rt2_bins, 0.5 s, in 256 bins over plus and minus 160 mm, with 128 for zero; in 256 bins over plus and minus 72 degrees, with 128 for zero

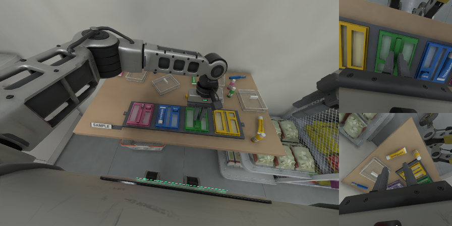R 366 -377 137, 7 16 -98, -91 42 0, 36. L 368 -81 29, -22 0 -97, 0 100 0, 10. Base. Head 7 56. Camera 110 8 430, 55 7 -83, 12 -99 0

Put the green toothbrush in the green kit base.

0 128 128 128 128 128 128 171 128 128 123 128 128 128 235 128 128 128 128 128
